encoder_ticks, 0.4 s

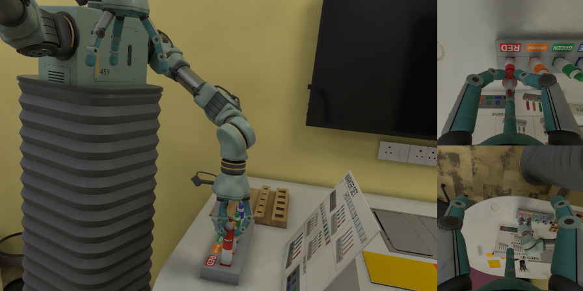R joints 113 52 -80 119 -114 135 112, 377 -244 516, 0 0 -100, 0 100 0, 142, tips 0 -82 147, 71 41 147, -71 41 147. L joints 61 0 -74 61 -157 106 164, 541 -31 127, 1 0 -100, -77 64 -1, 20, tips 0 16 146, 14 -9 146, -19 -11 146. Torso joints 487. Base. Camera 957 -818 534, -50 84 -21, 85 52 9
3331,2636,1137,3406,753,3587,3326,142,0,-82,147,71,41,147,-71,41,147,2739,2053,1202,2748,260,3258,3912,20,0,16,146,14,-9,146,-19,-11,146,487,0,0,2048

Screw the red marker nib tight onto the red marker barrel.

3332,2636,1137,3405,754,3588,3325,142,0,-82,147,71,41,147,-71,41,147,2815,2073,1047,2752,458,3136,3404,5,-1,10,144,3,-7,142,-2,-3,138,486,0,0,2048
